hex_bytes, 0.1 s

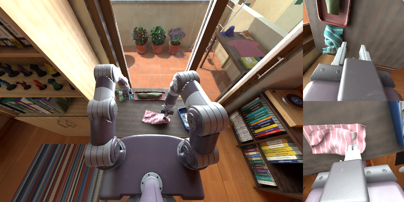R 123 793 360, 0 100 0, 99 0 -15, 3. L -210 764 530, -1 100 10, 0 10 -100, 39. Base. Head 0 57. Camera 899, 0 84 54, 100 0 0

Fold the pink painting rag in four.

81E7E67768008047D8F5A800800800800800800954800800800800800
